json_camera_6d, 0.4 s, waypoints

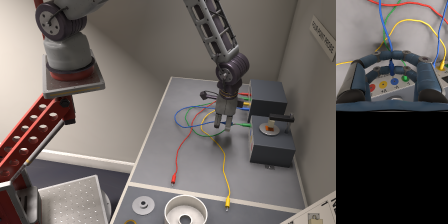R 198 44 1008, 3 68 73, 28 -71 65, 0, tips 19 -7 130, 18 6 131, -18 10 129, -18 -11 129. Base. Camera 675, 1 -83 -56
{"arm": {"position": [0.198, 0.044, 1.008], "rotation": [-0.959, -0.183, 0.216, 0.281, -0.708, 0.648], "gripper": 0.000, "thumb": [0.019, -0.007, 0.130], "index": [0.018, 0.006, 0.131], "middle": [-0.018, 0.010, 0.129], "ring": [-0.018, -0.011, 0.129]}, "base": [0.000, 0.000, 0.000]}

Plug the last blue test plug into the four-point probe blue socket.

{"arm": {"position": [0.225, 0.065, 1.024], "rotation": [-0.969, -0.155, 0.190, 0.241, -0.746, 0.620], "gripper": 0.000, "thumb": [0.019, 0.012, 0.115], "index": [0.018, -0.022, 0.106], "middle": [-0.018, -0.015, 0.109], "ring": [-0.018, 0.015, 0.109]}, "base": [0.000, 0.000, 0.000]}
